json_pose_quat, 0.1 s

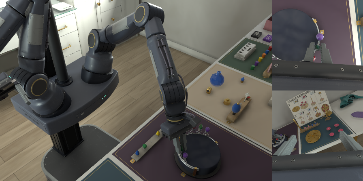R 202 -353 300, 92 -19 -36, -29 -92 -27, 110. L 631 -13 97, 34 -13 -93, -35 -94 0, 15. Base. Camera 804 -520 809, -45 61 -65, 80 60 0
{"right": {"position": [0.202, -0.353, 0.300], "rotation": [0.025, -0.798, 0.201, -0.567], "gripper": 0.110}, "left": {"position": [0.631, -0.013, 0.097], "rotation": [0.032, 0.967, -0.174, 0.183], "gripper": 0.015}, "base": [0.000, 0.000, 0.000]}

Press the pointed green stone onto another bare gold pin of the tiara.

{"left": {"position": [0.631, -0.013, 0.098], "gripper": 0.031}}
